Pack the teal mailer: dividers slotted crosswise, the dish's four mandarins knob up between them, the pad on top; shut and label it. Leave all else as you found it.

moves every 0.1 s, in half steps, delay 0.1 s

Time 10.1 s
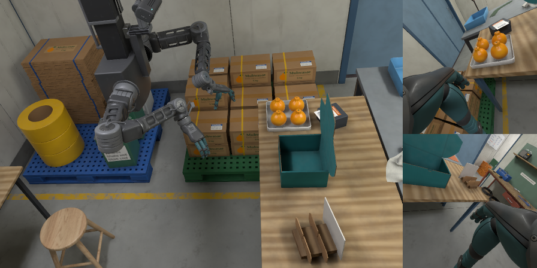C544 R455800533501600500560499420096t515488623i521606624m504606625r487607622e377728490 L487811622502600494413498451096t515512623i521394624m504394625r487393622e462744702

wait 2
Li501500500r500511501
Li502500500m501500500r500542494
Li502500500m502500500r502563467
Lr503549448
Lr502521457
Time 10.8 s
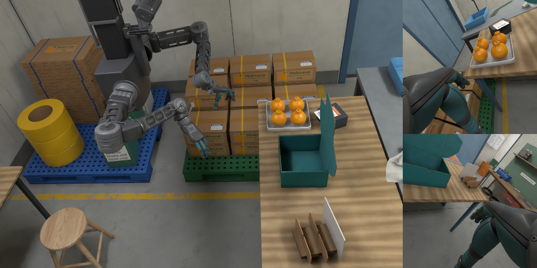C544 R455800533501600500560499420096t515488623i521606624m504606625r487607622e377728490 L487811622502600494413498451096t515512623i523395624m505394625r488439612e462744702

Lr501502478
Lr500500492
Lr500500497
hold
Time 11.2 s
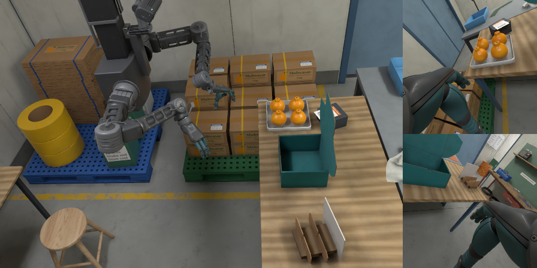C544 R455800533501600500560499420096t515488623i521606624m504606625r487607622e377728490 L487811622502600494413498451096t515512623i523394624m506394625r490460567e462744702

Ri501500500r500489501
Ri502500500m501500500r500458494
Rm502500500r502437467
Rm502500500r503451448
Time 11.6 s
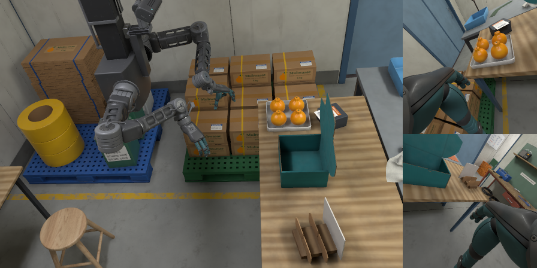C544 R455800533501600500560499420096t515488623i523605624m505606625r487575619e377728490 L487811622502600494413498451096t515512623i523394624m506394625r490460566e462744702

Ri501500500r502480459
Rr501497481
Rr500499493
Rr500500495
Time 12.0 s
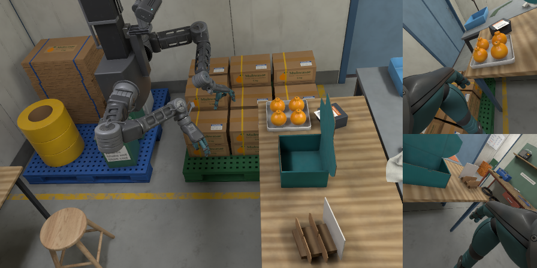C544 R455800533501600500560499420096t515488623i524605624m506606625r490540571e377728490 L487811622502600494413498451096t515512623i523394624m506394625r490460566e462744702

Rr500501496
L496504498497500502500
L491508494494500506500
L485514488492502510500
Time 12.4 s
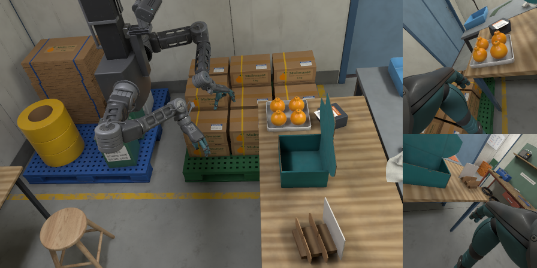C544 R455800533501600500560499420096t515488623i524605624m506606625r490540566e377728490 L487811622501600492413497451096t515512623i523394624m506394625r490460566e462745702

L479520482488502515500
L472526478483502518500e499516510
L464528473478502521500e498518508
L457528466476502525500e498524515
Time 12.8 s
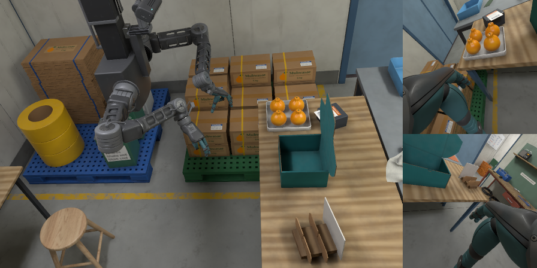C544 R455800533501600500560499420096t515488623i524605624m506606625r490540566e377728490 L482816617490598483413483453096t515512623i523394624m506394625r490460566e462748703

L449528461472502530500e496534517
L444524457466502533500e495536518
L440518453463500535500e493534523
L436512448458496538500e491542520
